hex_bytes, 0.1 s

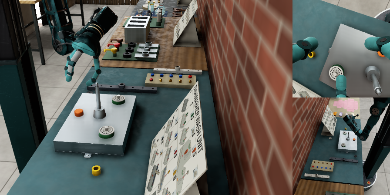R -246 445 937, -38 86 -34, 20 43 88, 78, tips 0 -47 153, 41 24 152, -41 24 152. Base. Camera 1504, 0 49 87, 100 0 0

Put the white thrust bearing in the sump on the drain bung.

71B7DE7EB8397F76A3772800800800800800800800800800800800800
